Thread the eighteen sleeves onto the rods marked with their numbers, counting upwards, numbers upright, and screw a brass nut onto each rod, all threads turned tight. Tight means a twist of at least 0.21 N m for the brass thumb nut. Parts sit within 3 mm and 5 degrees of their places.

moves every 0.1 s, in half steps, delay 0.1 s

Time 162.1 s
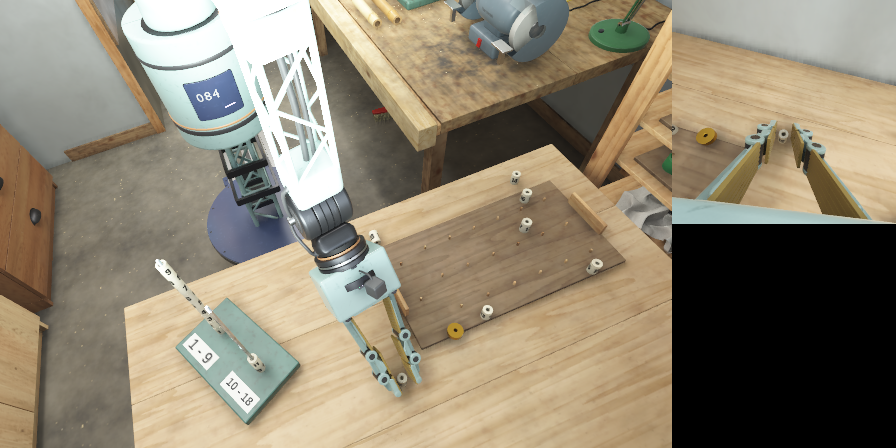C554 R508690303534574442414500450029e471510367

R500500500500500500471
hold
hold
hold
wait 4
R500492500
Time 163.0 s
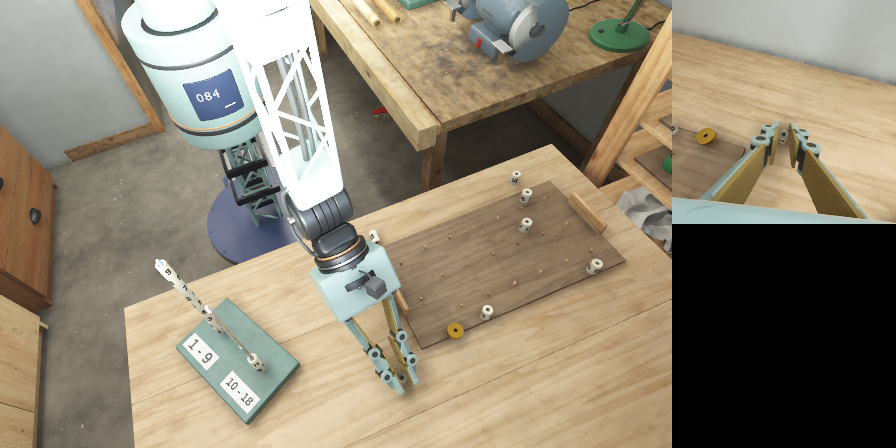C554 R508690303534574442414500450017e471510367

R500480500
R498456500
R496434501500502500500
R485416503502506500500
R475408502502510500500
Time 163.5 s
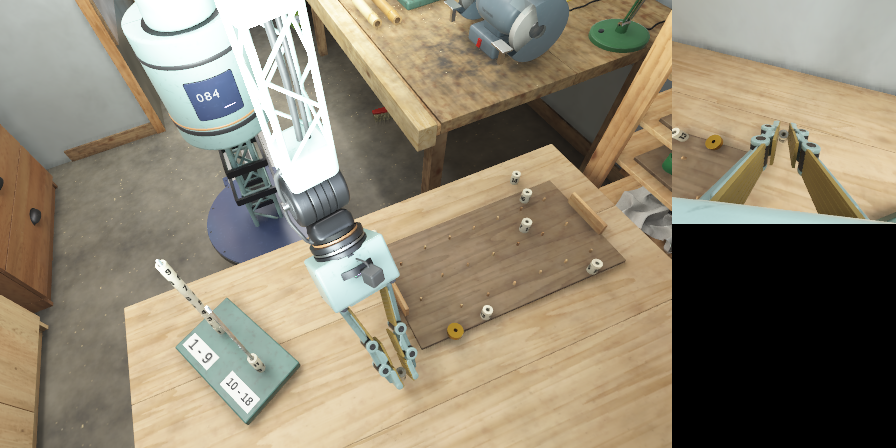C554 R508679303533574441413500451017e469502370

R458408504501512502500
R443414505500516502500
R437416506500518500500
R435420507500520502500
R433420507501522502500
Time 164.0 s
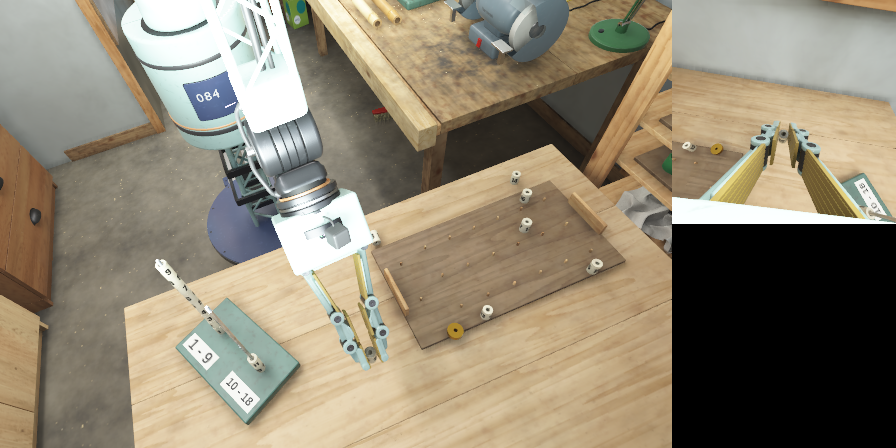C554 R492653305525574438407501464017e458475383

R433420507501524502500
R431420506501524502500
R433420507499524504500
R431420506499524504500
R428422508501522502500
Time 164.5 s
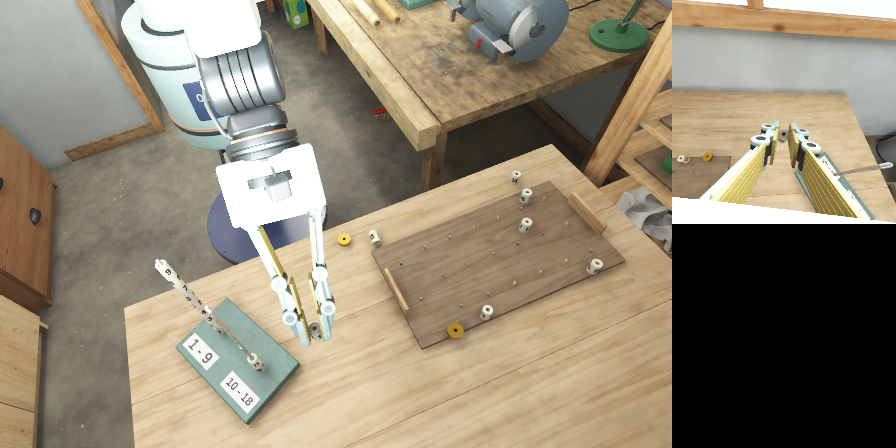C554 R476633307514574434402501481017e449460393

R426424507501522502500
R426426507500520502500
R424430509499518504500
R420438508499516504500
R424458507501512502500
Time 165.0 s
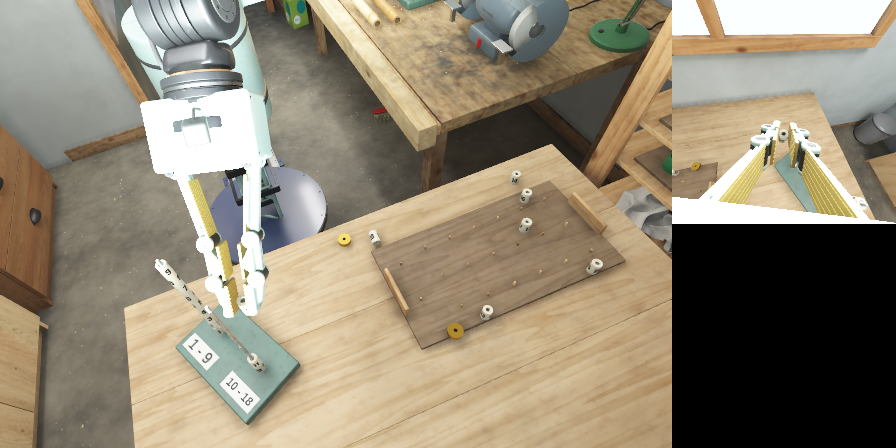C554 R454611309502574433400501498017e433441410

R435480507
R454500503500504502500
R473514502
R490516500
R496510499
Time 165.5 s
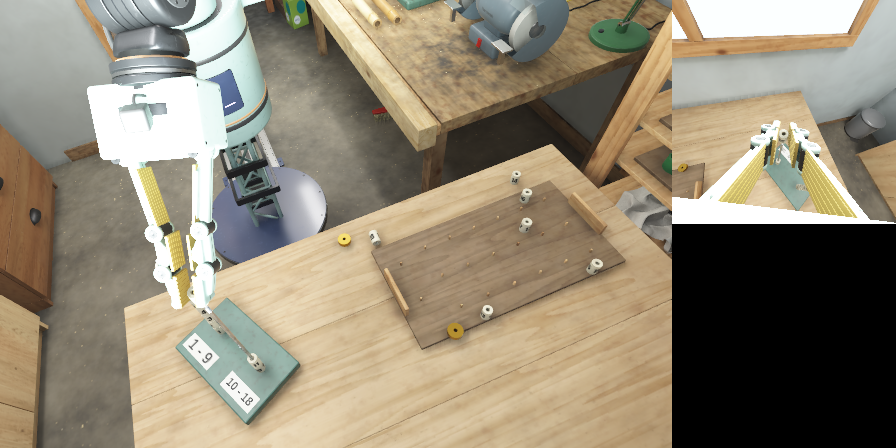C554 R443610310499574433400500501017e428438411

hold
hold
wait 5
R500502500
R500506500
R500510500
